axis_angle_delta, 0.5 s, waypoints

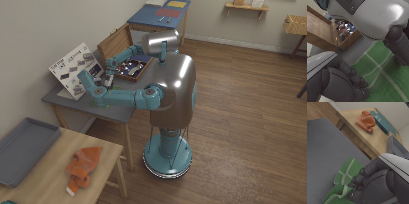R 500 8 872, 0 0 -100, 0 100 0, 0, tips 15 36 124, 24 50 125, 6 51 125. L 602 9 871, 0 1 -100, 0 100 1, 1, tips 15 -35 125, 24 -48 125, 7 -53 125. Base. Camera -146 954 1824, 21 -69 -69, -95 -31 1

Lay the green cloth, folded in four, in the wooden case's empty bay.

right position: 0.3 3.3 9.3; rotation: -0.01 -1.00 0.00 1.5; thumb: 0.2 1.5 -0.5; index: -0.2 -0.5 -0.2; middle: 0.0 -0.5 -0.3
left position: 0.3 3.3 9.3; rotation: -0.28 -0.92 -0.28 1.4; gripper: 0.0; thumb: 0.2 -1.8 -0.6; index: -0.1 0.5 -0.3; middle: -0.1 0.6 -0.3
base: 0.0 0.0 0.0
